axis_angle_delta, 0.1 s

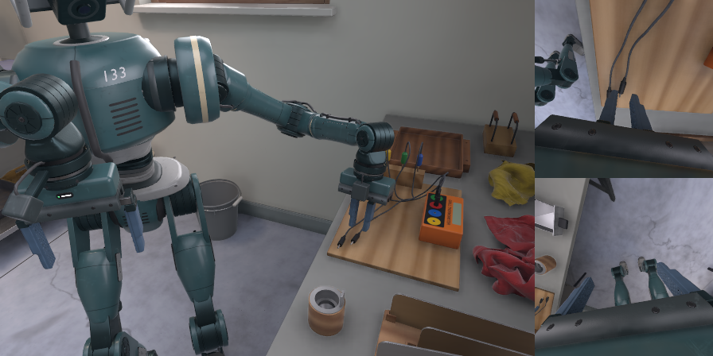R 416 28 260, 0 0 -100, 0 -100 0, 110. L 238 530 62, 11 -12 -99, 74 67 0, 22. Base. Camera 846 190 598, -84 17 -52, 23 97 -4

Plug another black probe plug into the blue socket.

right position: 0.0 0.0 0.0
left position: -0.3 -0.2 -1.9; rotation: -0.10 0.09 -0.99 0.5
base: 0.0 0.0 0.0
